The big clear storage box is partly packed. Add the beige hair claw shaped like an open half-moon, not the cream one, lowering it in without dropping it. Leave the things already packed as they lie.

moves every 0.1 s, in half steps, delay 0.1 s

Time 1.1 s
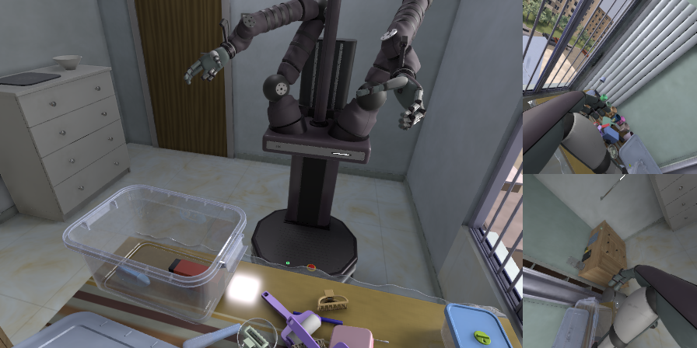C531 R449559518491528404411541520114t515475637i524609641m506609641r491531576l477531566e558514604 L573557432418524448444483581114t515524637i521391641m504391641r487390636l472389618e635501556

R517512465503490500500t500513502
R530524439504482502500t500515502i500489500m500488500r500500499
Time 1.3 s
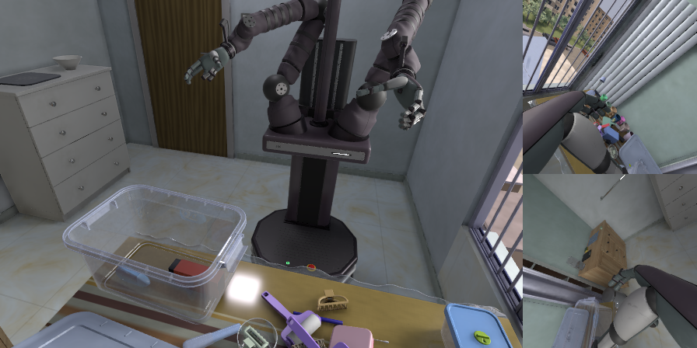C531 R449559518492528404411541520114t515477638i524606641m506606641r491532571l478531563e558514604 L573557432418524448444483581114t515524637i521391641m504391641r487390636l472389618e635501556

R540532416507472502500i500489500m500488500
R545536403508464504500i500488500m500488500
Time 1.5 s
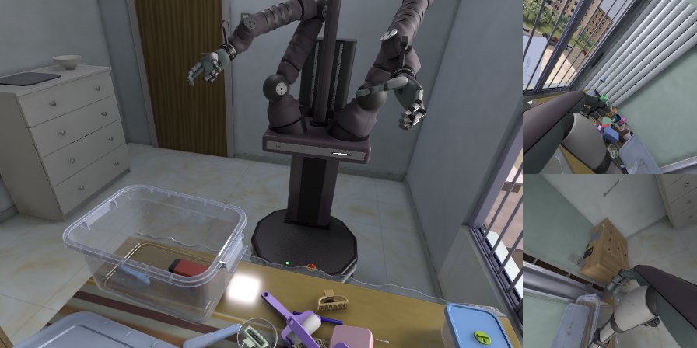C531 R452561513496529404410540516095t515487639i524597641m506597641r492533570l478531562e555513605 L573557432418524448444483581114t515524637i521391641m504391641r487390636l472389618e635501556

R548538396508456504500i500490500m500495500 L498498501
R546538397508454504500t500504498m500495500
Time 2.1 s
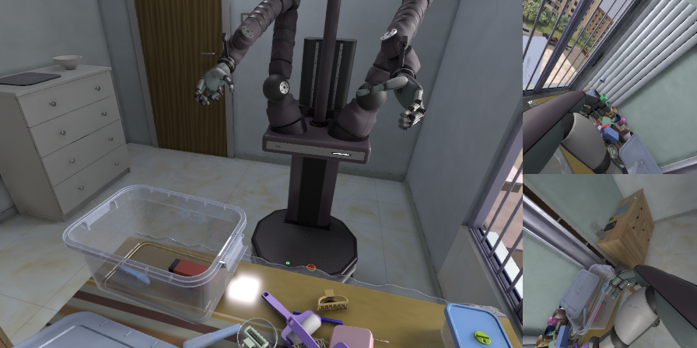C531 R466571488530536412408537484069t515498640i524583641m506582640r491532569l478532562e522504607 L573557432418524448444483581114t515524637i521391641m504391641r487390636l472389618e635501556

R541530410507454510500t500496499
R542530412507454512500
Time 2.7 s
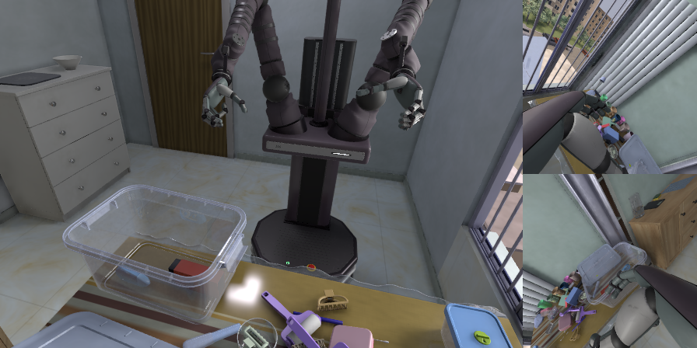C531 R478580465559546434420530449069t515500640i524584641m506584641r491532570l478532563e491502590 L573557432418524448444483581114t515524637i521391641m504391641r487390636l472389618e635501556

R548530410503456518500
R550530409501456519500
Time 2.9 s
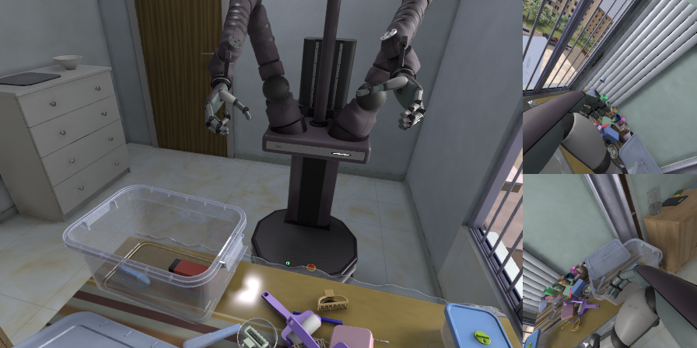C531 R482583458565550443426527439069t515500640i524584641m506584641r491532570l478532563e485503581 L573557432418524448444483581114t515524637i521391641m504391641r487390636l472389618e635501556

R550530409498458521500
R551530408497458522500
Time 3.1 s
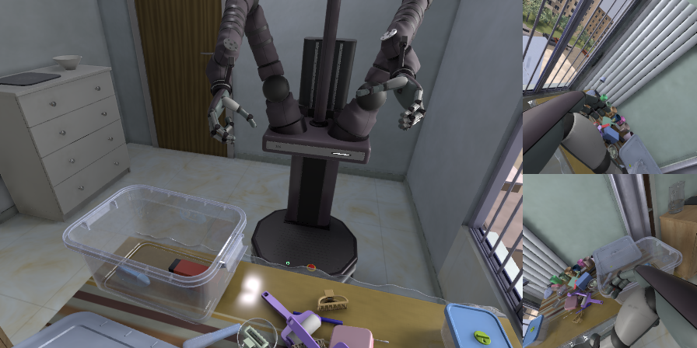C531 R487586450569555453433524429069t515500640i524584641m506584641r491532570l478532563e483503570 L573557432418525448444483581114t515524637i521391641m504391641r487390636l472389618e635501556

R556532407495458524500
R559532405495460524500
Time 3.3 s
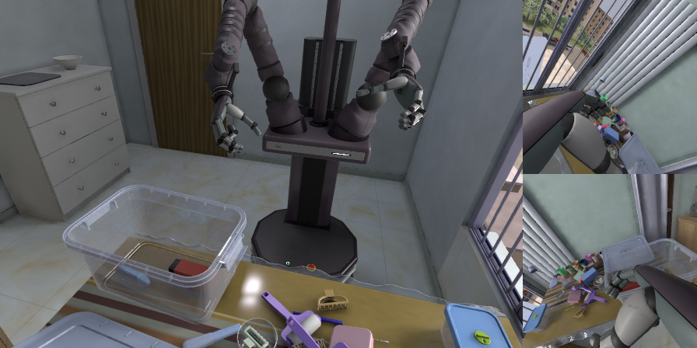C531 R491589442571559461441519421069t515500640i524584641m506584641r491532570l478532563e482505560 L573557432418525448444483581114t515524637i521391641m504391641r487390636l472389618e635501556

R561534401493460525500
R564536398491462524500
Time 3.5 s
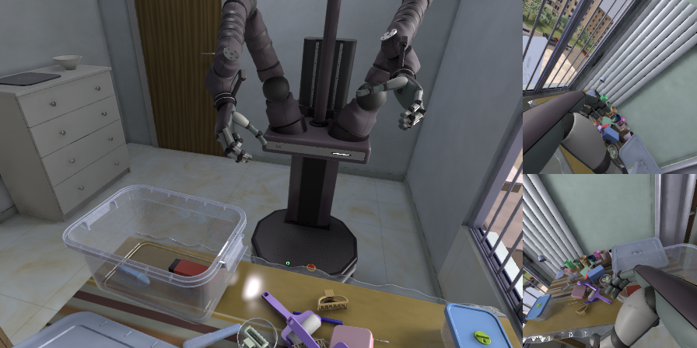C531 R496592434571564470451514414069t515500640i524584641m506584641r491532570l478532563e482507550 L573557432418525448444483581114t515524637i521391641m504391641r487390636l472389618e635501556

R568540396486462525500
R571544394483464525500
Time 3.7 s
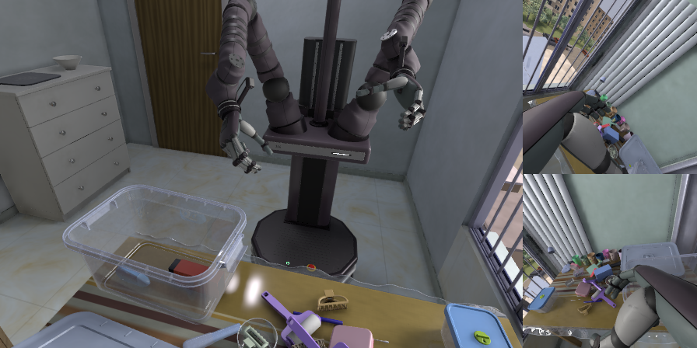C531 R502596426569568477461509408069t515500640i524584641m506584641r491532570l478532563e482511540 L573557432418525448444483581114t515524637i521391641m504391641r487390636l472389618e635501556

R572550395483466525500
R573558397484468522500
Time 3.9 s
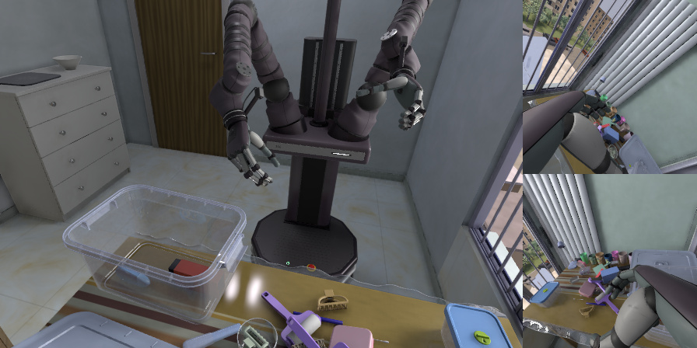C531 R508600417566573482472502404069t515500640i524584641m506584641r491532570l478532563e483516531 L573557432418525448444483581114t515524637i521391641m504391641r487390636l472389618e635501556

R572564402483470520500
R571572408481474519500
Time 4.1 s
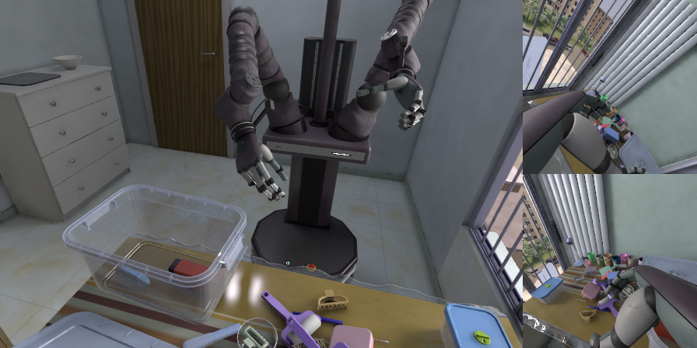C531 R514605408563576485482496402069t515500640i524584641m506584641r491532570l478532563e485522521 L573557432418525448444483581114t515524637i521391641m504391641r487390636l472389618e635501556

R569580412483476517500
R568588420485478513500
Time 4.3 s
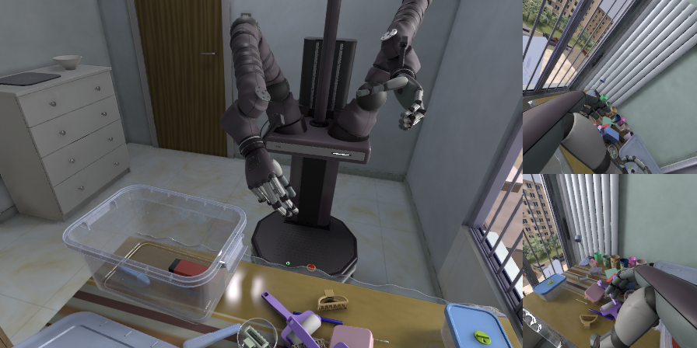C531 R520611399559579487491490401069t515500640i524584641m506584641r491532570l478532563e486529513 L573557431418525448444483581114t515524637i521391641m504391641r487390636l472389618e635501556

R566596427487480509500
R560604439491484504500
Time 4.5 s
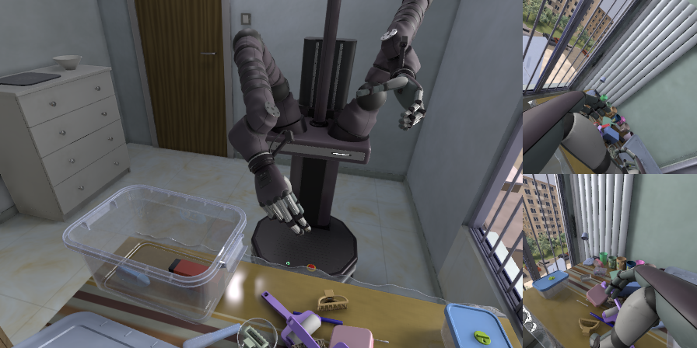C531 R526619392557582488499486401069t515500640i524584641m506584641r491532570l478532563e489537505 L573557432418524448444483581114t515524637i521391641m504391641r487390636l472389618e635501556

R555608450494490502500
R549604462496496501500
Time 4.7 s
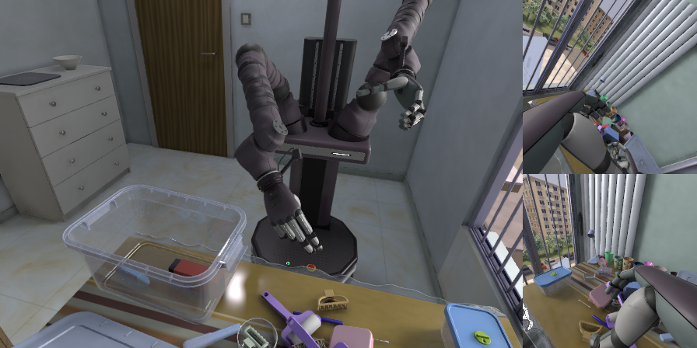C531 R532628386555583489506483402069t515500640i524584641m506584641r491532570l478532563e492547498 L573557431418525448444483581114t515524637i521391641m504391641r487390636l472389618e635501556

R540598473
R531584482
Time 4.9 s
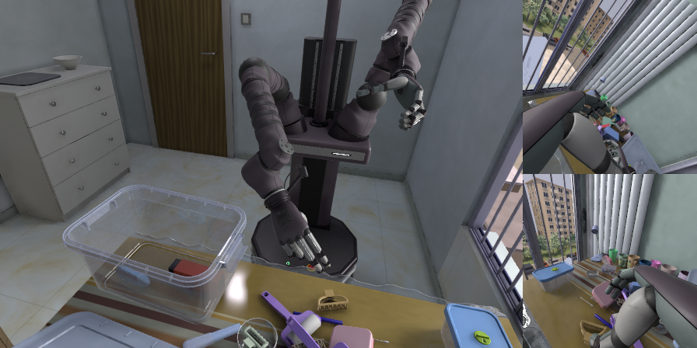C531 R536638382555583490508482402069t515500640i524584641m506584641r491532570l478532563e494556494 L573557431418525448444483581114t515524637i521391641m504391641r487390636l472389618e635501556

R525572489497502500500
R516550495
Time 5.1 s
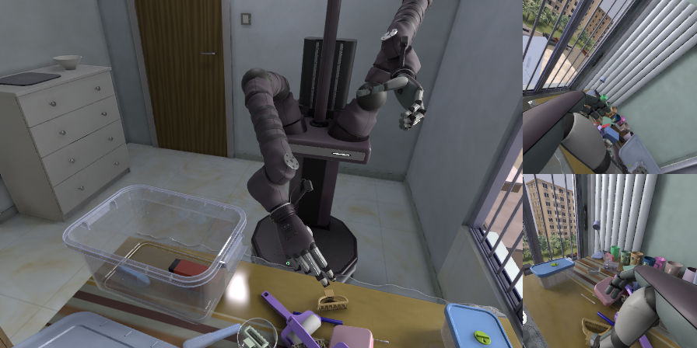C531 R539646380555583489508482402069t515500640i524584641m506584641r491532570l478532563e496563491 L573557432418524448444483581114t515524637i521391641m504391641r487390636l472389618e635501556

hold
R500508500
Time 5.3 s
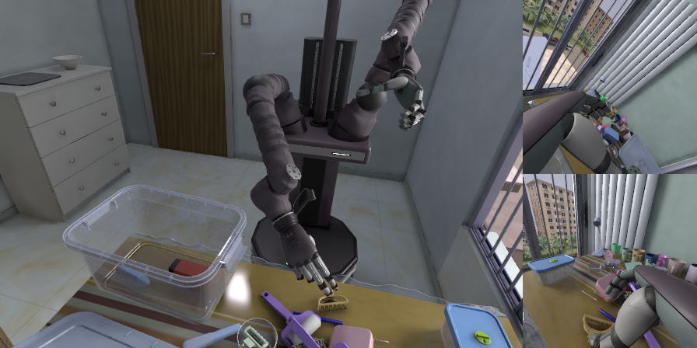C531 R541651380555582489508481402069t515500640i524584641m506584641r491532570l478532563e497567490 L573557432418524448444483581114t515524637i521391641m504391641r487390636l472389618e635501556

hold
hold
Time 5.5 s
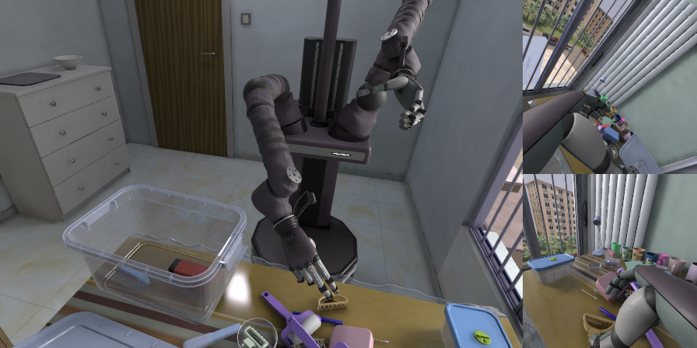C531 R541652379555582488507481402069t515500640i524584641m506584641r491532570l478532563e497568489 L573557432418524448444483581114t515524637i521391641m504391641r487390636l472389618e635501556

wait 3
R501494504
hold
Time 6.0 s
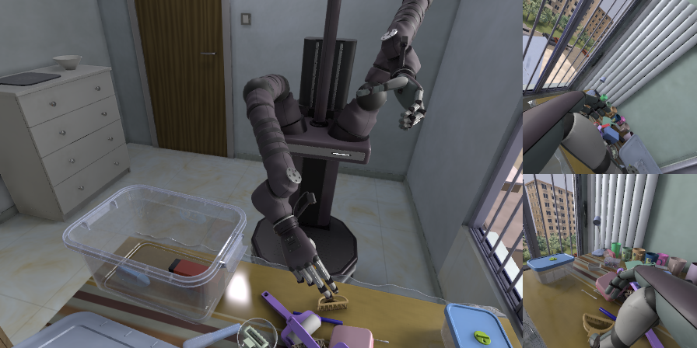C531 R541652379555582488507481402069t515500640i524584641m506584641r491532570l478532563e497568489 L573557432418524448444483581114t515524637i521391641m504391641r487390636l472389618e635501556

hold
hold
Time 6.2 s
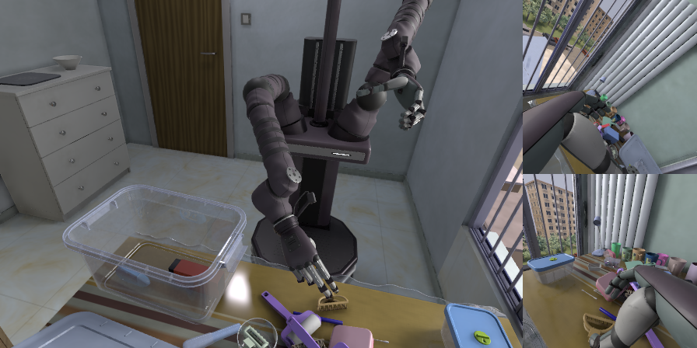C531 R542652379555582488507481402069t515500640i524584641m506584641r491532570l478532563e497568490 L573557432418524448444483581114t515524637i521391641m504391641r487390636l472389618e635501556

R501500502
R506516501
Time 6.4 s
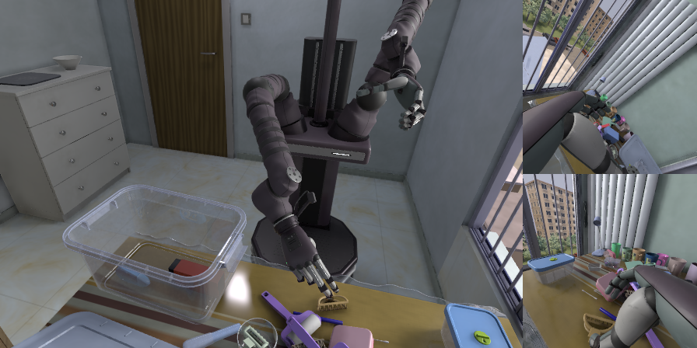C531 R542652380555582488507481402069t515500640i524584641m506584641r491532570l478532563e497568490 L573557432418524448444483581114t515524637i521391641m504391641r487390636l472389618e635501556

R510536500
R514554499500498500500
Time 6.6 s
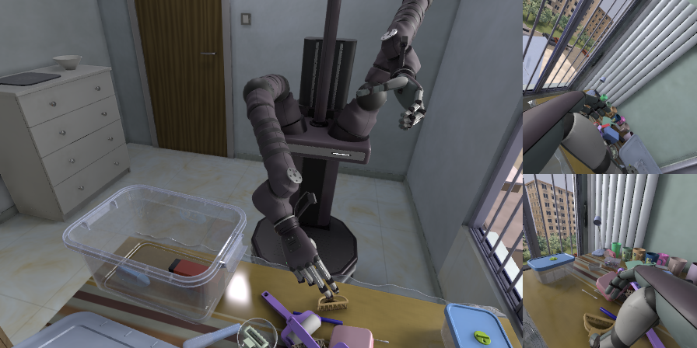C531 R542653379555582488507481402069t515500640i524584641m506584641r491532570l478532563e497568489 L573557432418524448444483581114t515524637i521391641m504391641r487390636l472389618e635501556

R518562497
R518560497
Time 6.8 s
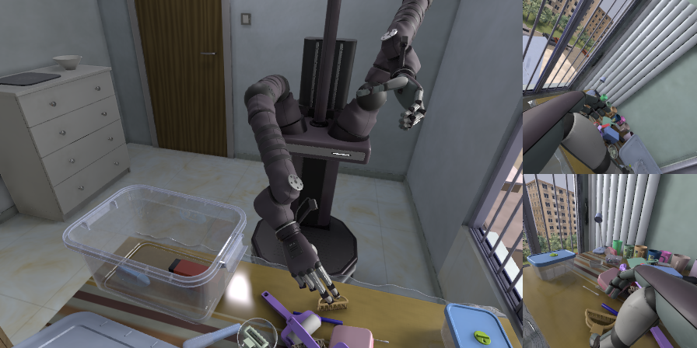C531 R543658379555582489508481402069t515500640i524584641m506584641r491532570l478532563e498572489 L573557432418524448444483581114t515524637i521391641m504391641r487390636l472389618e635501556

R516554498
R513542501
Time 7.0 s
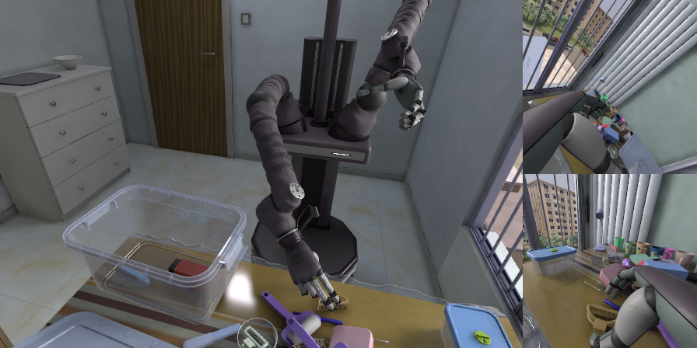C531 R545664379555582489508481402069t515500640i524584641m506584641r491532570l478532563e500577488 L573557431418524448444483581114t515524637i521391641m504391641r487390636l472389618e635501556

R510530500
R506518501
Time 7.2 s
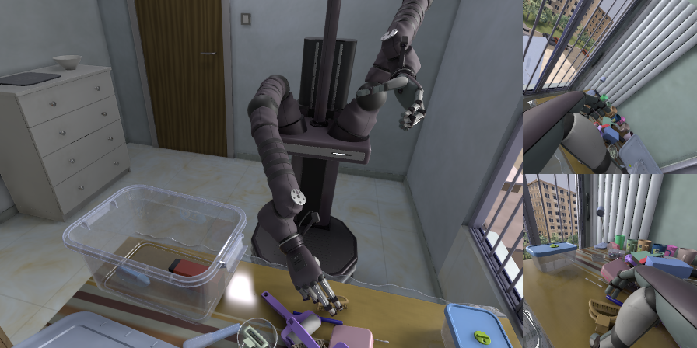C531 R546668379556582489508481402069t515500640i524584641m506584641r491532570l478532563e501581487 L573557431418524448444483581114t515524637i521391641m504391641r487390636l472389618e635501556

hold
hold
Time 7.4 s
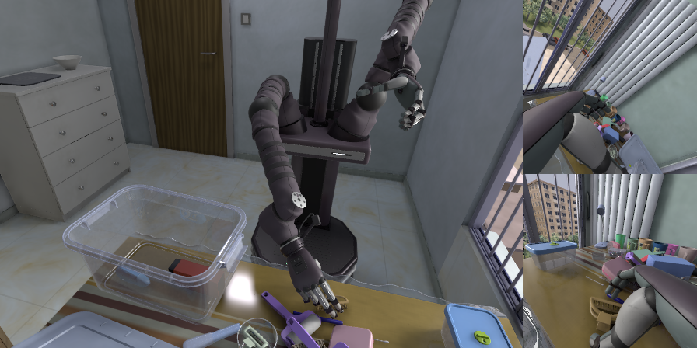C531 R547669378556582489508481402069t515500640i524584641m506584641r491532570l478532563e502583487 L573557432418524448444483581114t515524637i521391641m504391641r487390636l472389618e635501556

hold
Rt500505500i500495500m500495500
hold
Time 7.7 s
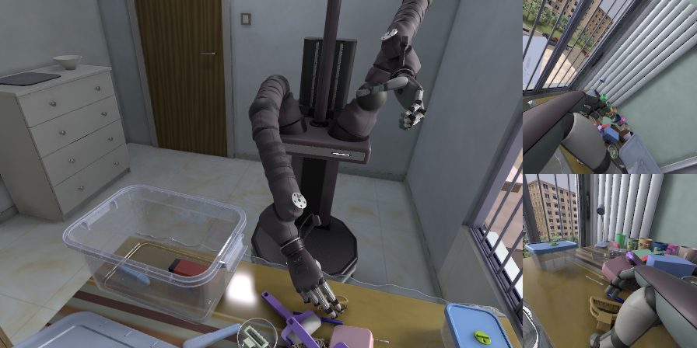C531 R547670378555582489508481402069t515500640i524584641m506584641r491532570l478532563e502583487 L573557432418524448444483581114t515524637i521391641m504391641r487390636l472389618e635501556

Rt500505500i500495500m500495500
Ri500495500m500495500
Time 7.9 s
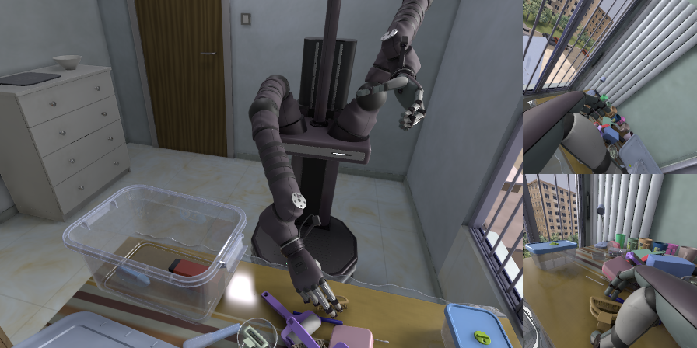C531 R547670378555582489508481402061t516504640i524580641m506580641r491532570l478532563e502583487 L573557432418524448444483581114t515524637i521391641m504391641r487390636l472389618e635501556

Rt499502500i500495500m500495500
Rt499502500i500495500m500495500
